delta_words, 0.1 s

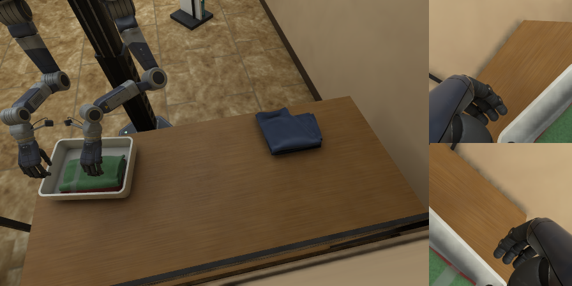R -713 871 391, 1 99 -11, 24 -11 -96, 36, tips 15 21 125, 21 72 125, 4 72 125, -13 72 121, -28 75 109. L -508 871 398, 0 99 -11, 17 10 98, 36, tips 15 -21 124, 21 -72 125, 4 -72 126, -12 -73 121, -27 -75 109. Base. Camera 1079, -1 86 50, 100 1 0

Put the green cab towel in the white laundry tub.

R left 6 up 10 away 15 cw 1 open 11t500492500i500508500m500508500r500508500l501508500 L right 8 up 9 away 16 tipaway 0 open 12t500509500i500491500m500491500r500491500l500491500 B500500500
